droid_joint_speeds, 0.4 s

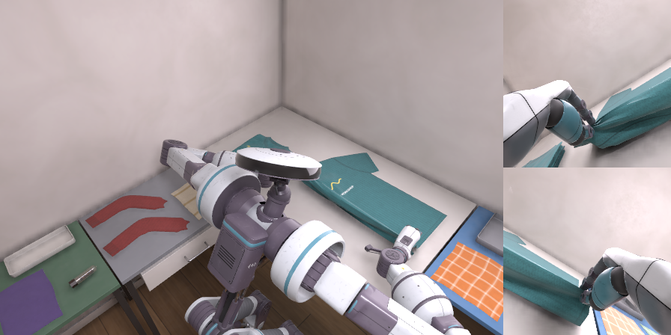R joints 66 80 -68 140 -21 -59 97, 614 -291 95, 62 1 -78, 78 0 62, 0, tips 22 46 154, 32 64 155, 6 62 153. L joints 42 79 -42 139 -19 -56 92, 617 309 96, 62 1 -78, -78 0 -62, 0, tips 21 -43 154, 33 -63 155, 5 -65 155. Torso joints 400. Base. Camera -397 -530 1292, 48 58 -66, 74 -67 -5

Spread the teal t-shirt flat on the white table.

[-0.14, 0.01, -0.06, 0.02, -0.28, -0.05, 0.14, 1.00, 0.000, 0.000, 0.000, 0.000, 0.000, 0.000, 0.000, 0.000, 0.000, -0.16, 0.02, -0.03, 0.02, -0.30, -0.03, 0.18, 1.00, 0.000, 0.000, 0.000, 0.000, 0.000, 0.000, 0.000, 0.000, 0.000, 0.000, 0.000, 0.000, 0.000]
